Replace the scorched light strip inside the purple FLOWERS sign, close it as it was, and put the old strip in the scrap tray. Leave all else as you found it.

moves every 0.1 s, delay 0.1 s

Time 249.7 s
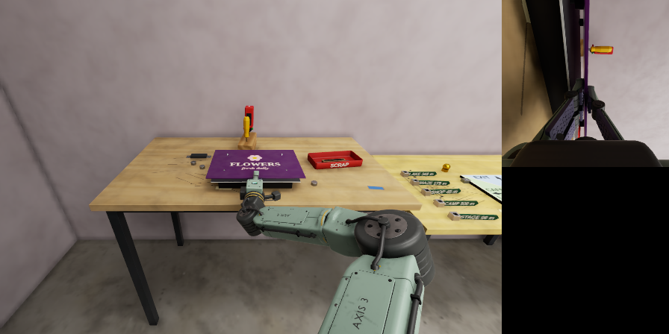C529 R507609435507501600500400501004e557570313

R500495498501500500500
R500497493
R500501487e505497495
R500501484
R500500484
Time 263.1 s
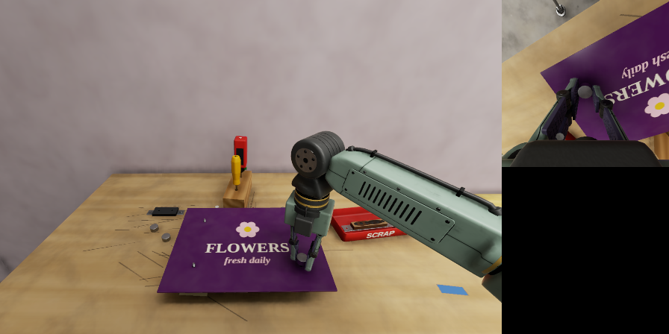C529 R530602338500600500411500546023e584556267

R500502501
R500503501
R500504501
R500505500
R500505500
R500504500
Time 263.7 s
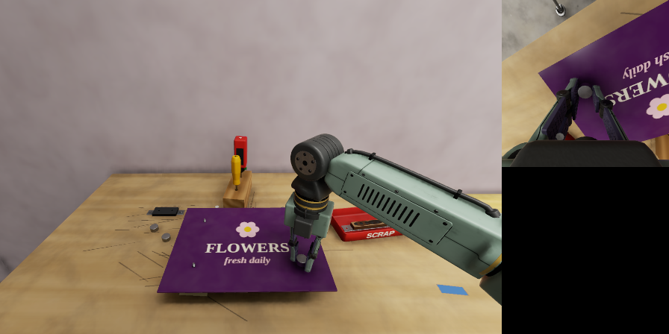C529 R530603338500600500411500546023e584557267

hold
hold
R500501500500523500500e498490496
R500501500500546500500
R500501500500556500500e494477491
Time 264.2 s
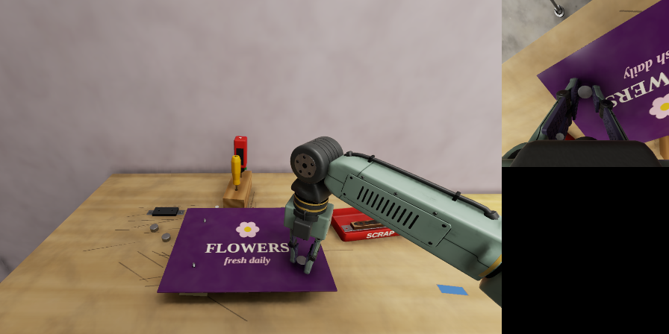C529 R530604338500600500417500556023e584556267

R500501500500555500500e497489495
R500501499500556500500
R500501499500557500500e501502500
R500501499500556500500e501503501
R500501500500553500510e502507502
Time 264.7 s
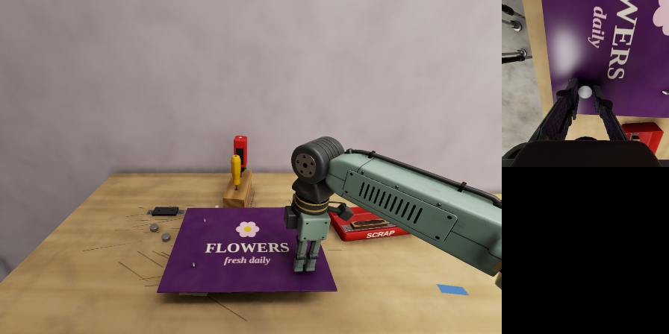C529 R530604338500600500506500600023e582550265

R500501500500535500500
hold
hold
hold
R502500503
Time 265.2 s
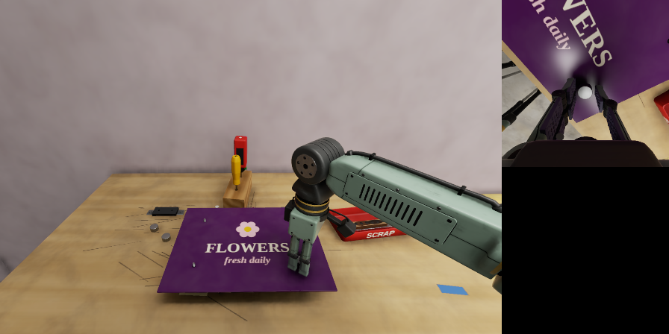C529 R530604338500600500553500585033e583551265

R504500507
hold
R502500503
hold
hold
R491499509
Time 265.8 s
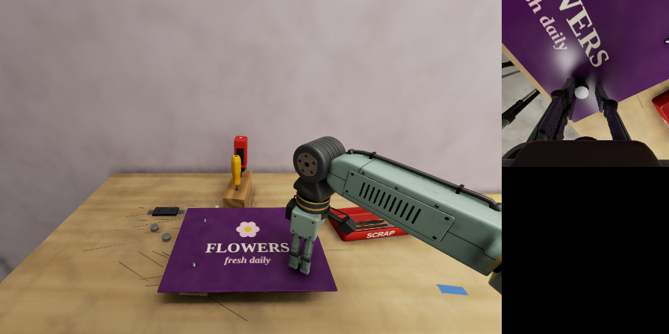C529 R531604339499600500553501585034e583552266

R481499513
R479499507
R488500494
R504500484
R518500482500500500500
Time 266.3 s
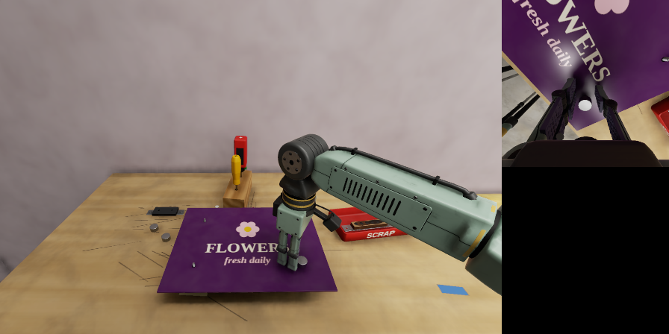C529 R524604340500600500553500585033e581551270

R525500484e509503472
R526500482
R520500494
R511500509
R496501517
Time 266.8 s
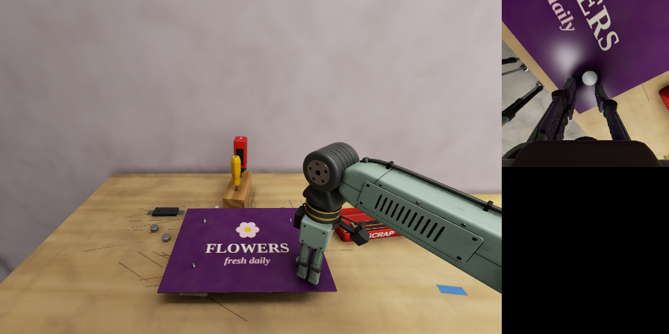C529 R535605334500600500553500585033e585554259

R482500517
R475500519e490492527
R474500518e489492526
R480500507e493494513
R488500494
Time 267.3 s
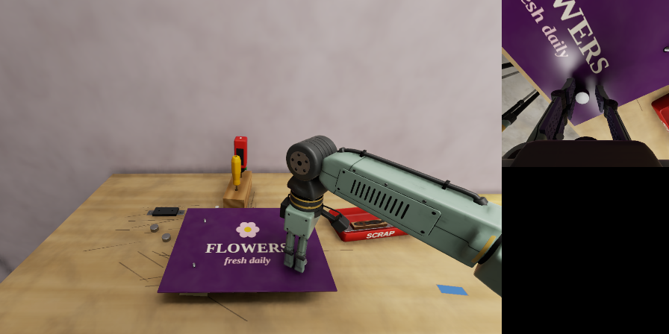C529 R527605341500600498553501585034e581552270

R503500484
R518500483
R526500484
R526500482e508504473
R520500493
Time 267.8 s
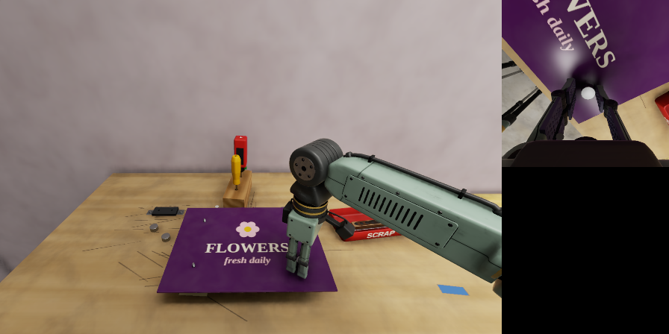C529 R531604336500600501553499585034e584553263

R512500509
R496501517
R482501517
R474500520e490492528
R474500518
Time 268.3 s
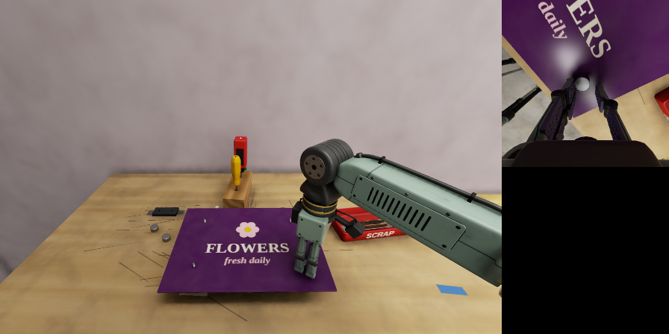C529 R533605338499600499552501585034e584554265

R480500507
R489500494
R504500484
R518500482
R525500483e509504471
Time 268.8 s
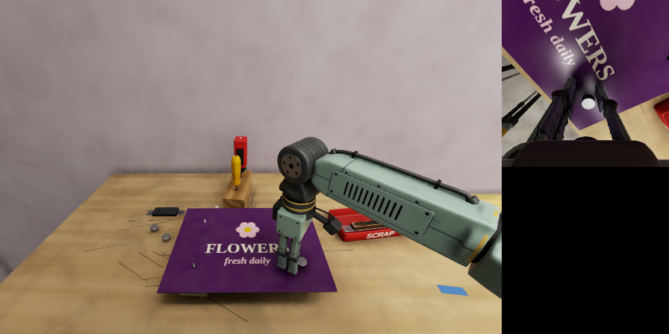C529 R525605339500600500553500585033e582552269

R526500482e507503472
R519500494
R511500509
R496501517
R482501517
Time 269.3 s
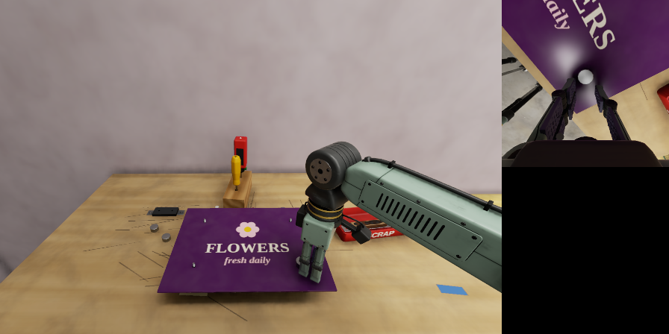C529 R536605336500600500553500585033e585554260

R475500519
R475500518e490492525
R480500507
R488500493
R503500484
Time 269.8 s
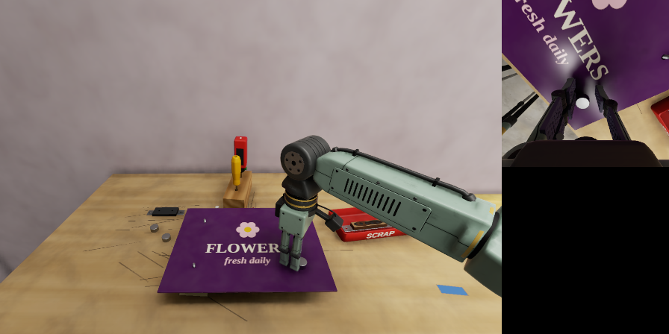C529 R525605342500600499553501585033e581552271

R518500483
R526500484e509505471
R526500482e507503472
R520500493
R511500509
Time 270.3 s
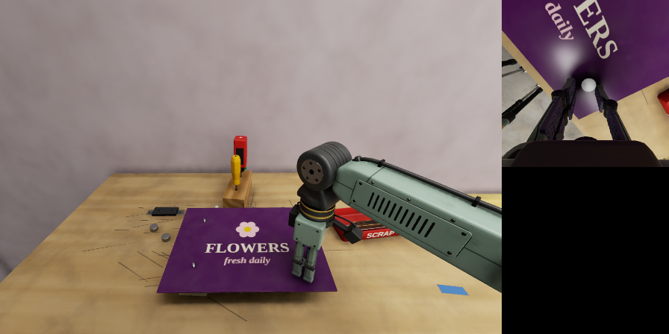C529 R533605334500600500553500585033e585553260

R496501517
R484500516
R486500513
hold
R499500505
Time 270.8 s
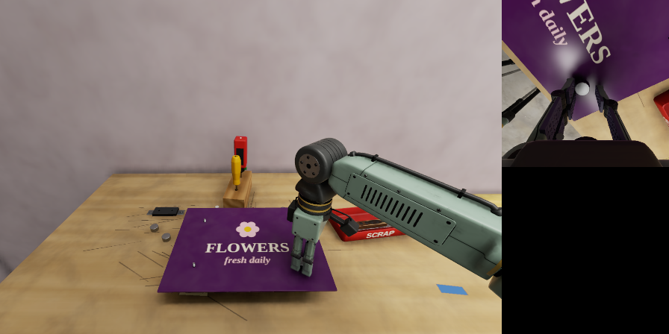C529 R532605339500600499552501585035e583554266

hold
R500500504
R498500500
R496500497502501500478
hold
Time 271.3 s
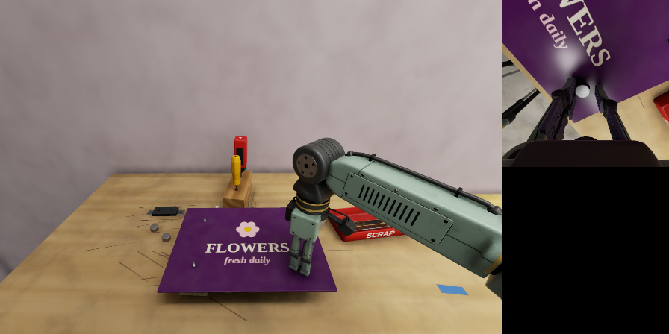C529 R531605339500600499553501585033e583553266

R499500498
hold
hold
hold
hold
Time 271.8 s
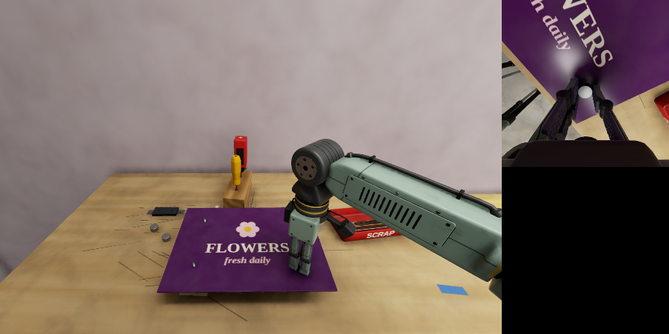C529 R530605338500600500553500585023e583553265

hold
R500500500500504500500
R500500500500523500500e496487497
R500500500500544500500e498492498
R500500500500556500500
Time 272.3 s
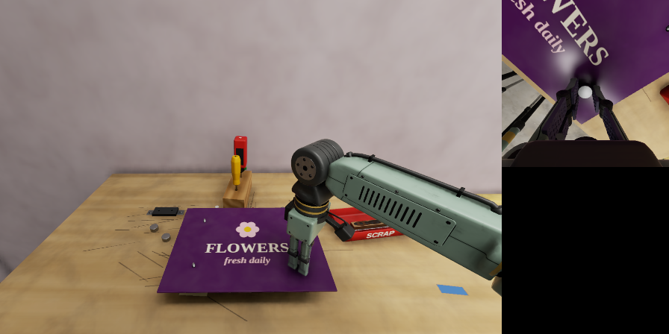C529 R530605338500600500570500572023e583552265

R500500500500558500500e500501500
R500500500500558500500
R500500500500557501500e501503500
R500500500500558500500
R500500501500555500500e501504502
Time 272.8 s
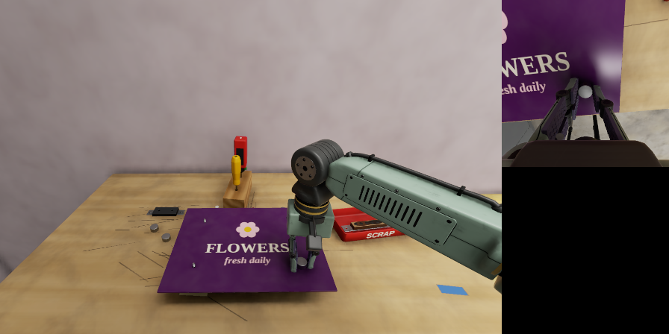C529 R530605338500600500597501477024e583551264

R500500500500535500500e502508503
R500500500500515501500
hold
hold
R501500501500501500517
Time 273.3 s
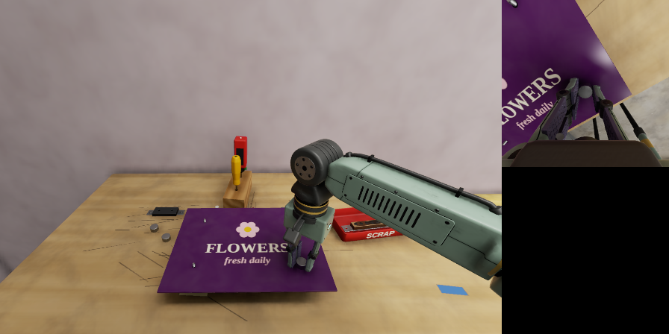C529 R530605338500600500580500440023e583552265

hold
hold
hold
hold
hold
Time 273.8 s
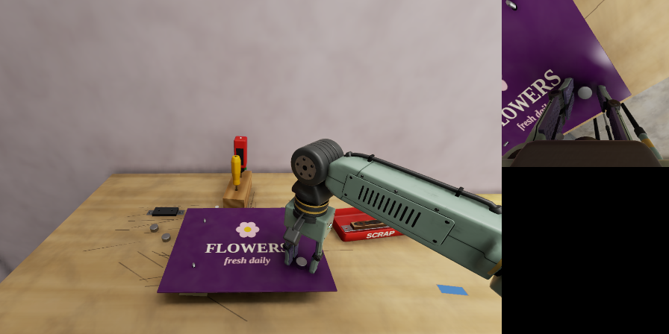C529 R530605338500600500579500439040e583552265

R499499500
R499490500500499500500
R500482503500498500500
R500483514500494500500
R500491527500488500500
R499497541500482500500e489505536
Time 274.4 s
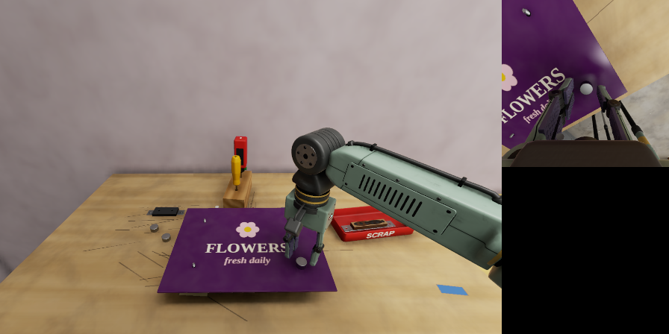C529 R530600340500600500582500442040e582551267

R499501551500478500500e485507543
R498502556501476500500e482508545
R499502556501475500500e479509544
R499502556501475500500e476509543
R499502556501475500500e473510542
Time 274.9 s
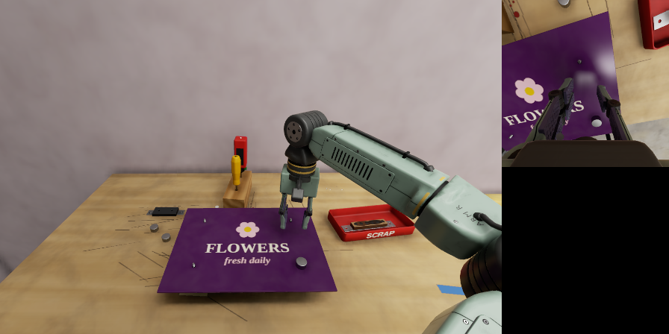C529 R530599366499600499598500479040e574554289

R499502558501475499500e468508541
R499503557502475499500e464507541
R499505553502477499500e462507538
R500508545502480500500e465508532
R500519530501487500500e478511519
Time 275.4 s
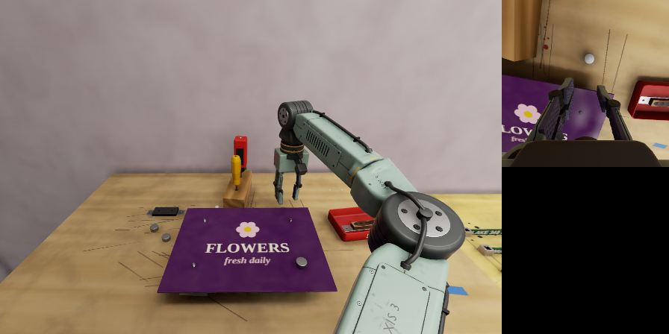C529 R529601395499600499597501523040e556559312

R500530516501493499500
R501530506
R500523502
R500512500
R500504500
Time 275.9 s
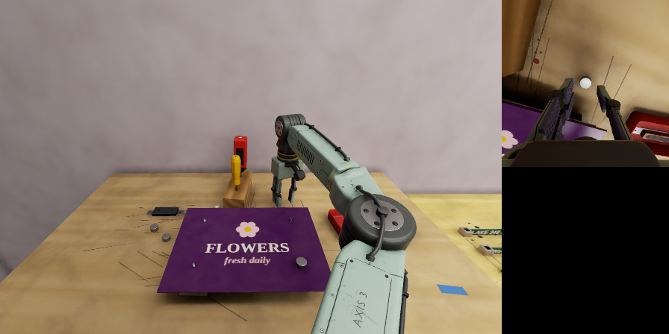C529 R529613404500600499594500535040e551566318

hold
hold
R500508500
R501516500
R501519500
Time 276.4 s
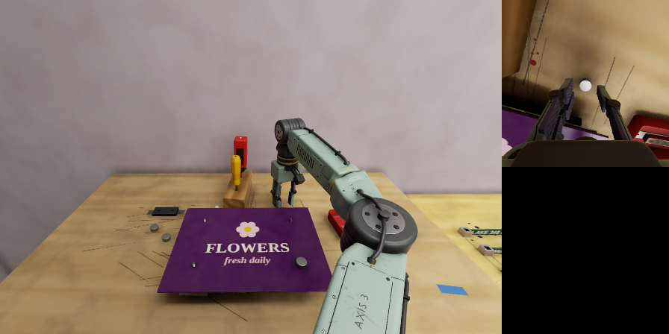C529 R529616404500600500594500535040e551567317

R500516500
R500509500
R500503500
hold
R499500500500500500472
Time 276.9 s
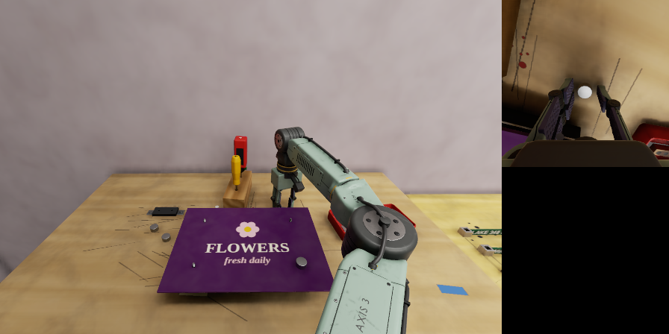C529 R530621404500600500594500535040e552570317

hold
R500500500
hold
hold
hold
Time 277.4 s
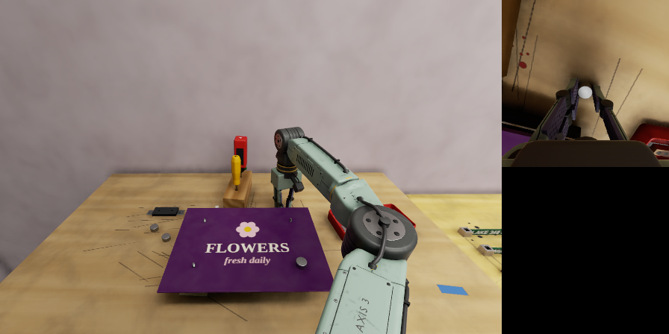C529 R530621404500600500594500535023e552570317

hold
hold
hold
hold
R500489500e499491498
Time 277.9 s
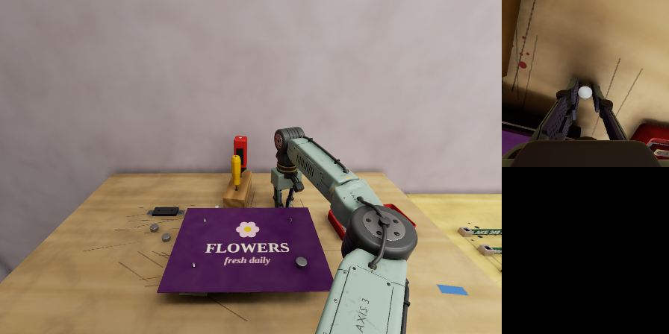C529 R530621404500600500594500535023e552570317

R500477500e497486498
R500463500e493480500
R500458500500499500500
R500460499500497500500
R500471496500493500500
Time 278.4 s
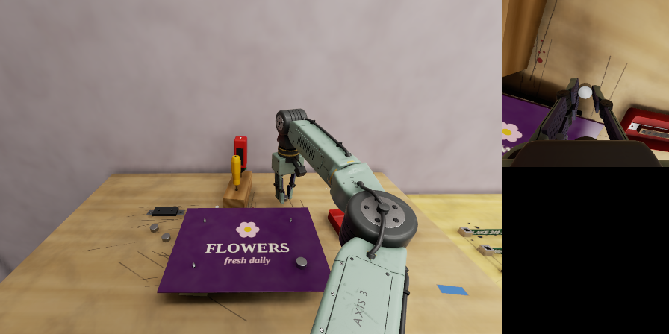C529 R530606404500600500593500536023e550563317

R500485493500484500500
R500493488500475500500
R500498483500466500500e516498488
R501499480500458500500e518498487
R501499479499455500500e518501485
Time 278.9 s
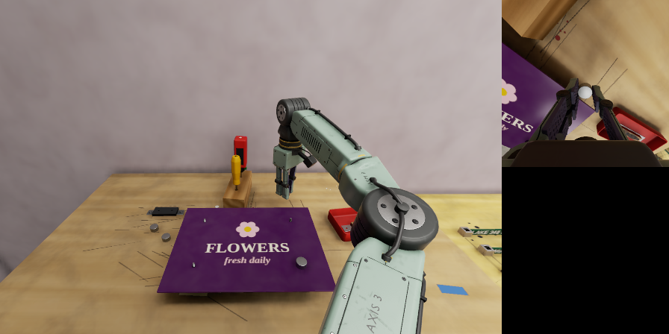C529 R530599398500600501569499572023e553559314

R501499479499456501500e517503487
R501499479499455501500e516503487
R501499479500454500500e516504487
R500499479500455500500e514499486
R500499479499455500500e513492482
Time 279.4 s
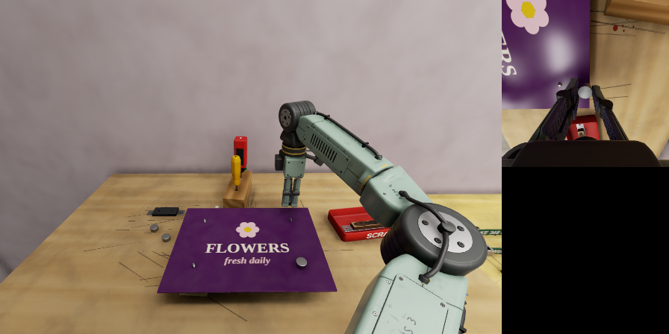C529 R530599387500600501494499600023e562561306

R501499479499455500500e512494484
R501498480500458500500e512501487
R501500483500463500500e511505489
R500501487499472500500e507499491
R500506492499483500500e504495493
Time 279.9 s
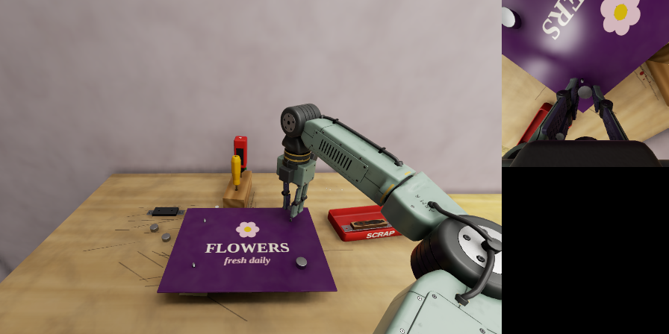C529 R530599377500600501428500569023e569560299

R500510496500492500500e503495494
R500508499500497501500e502499497
R500503500
hold
hold
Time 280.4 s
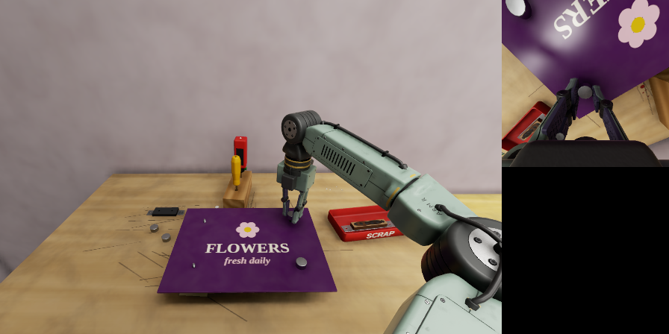C529 R530602375500600500420500560023e571559296

R499501500
R499503501
R500504501
R500505500
R500505500
R500504500
